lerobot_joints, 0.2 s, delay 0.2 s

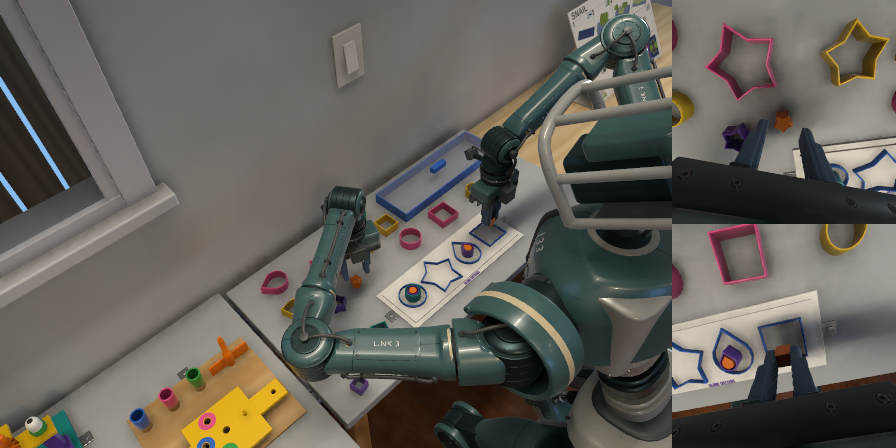R joints 132 31 -127 127 -65 61 78, 332 -117 67, -1 0 -100, 0 -100 0, 16. L joints 82 46 -76 105 88 -99 36, 449 200 52, -1 0 -100, -37 -93 1, 39. Torso joints 262. Base. Camera -140 649 963, 57 -40 -71, -66 -75 -10
{"right_j1.pos": 132.4, "right_j2.pos": 30.8, "right_j3.pos": -127.2, "right_j4.pos": 127.3, "right_j5.pos": -65.4, "right_j6.pos": 60.9, "right_j7.pos": 78.1, "right_grip.pos": 15, "left_j1.pos": 82.5, "left_j2.pos": 46.5, "left_j3.pos": -76.3, "left_j4.pos": 105.1, "left_j5.pos": 87.6, "left_j6.pos": -99.4, "left_j7.pos": 36.1, "left_grip.pos": 35, "t1.pos": 262.2, "forward.pos": 0.0, "left.pos": 0.0, "turn_left.pos": 0.0}

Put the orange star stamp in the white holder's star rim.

{"right_j1.pos": 130.0, "right_j2.pos": 29.7, "right_j3.pos": -129.1, "right_j4.pos": 127.7, "right_j5.pos": -69.1, "right_j6.pos": 58.1, "right_j7.pos": 80.1, "right_grip.pos": 11, "left_j1.pos": 79.8, "left_j2.pos": 46.6, "left_j3.pos": -77.4, "left_j4.pos": 105.3, "left_j5.pos": 85.1, "left_j6.pos": -96.9, "left_j7.pos": 35.6, "left_grip.pos": 35, "t1.pos": 262.2, "forward.pos": -0.1, "left.pos": 0.0, "turn_left.pos": 0.0}
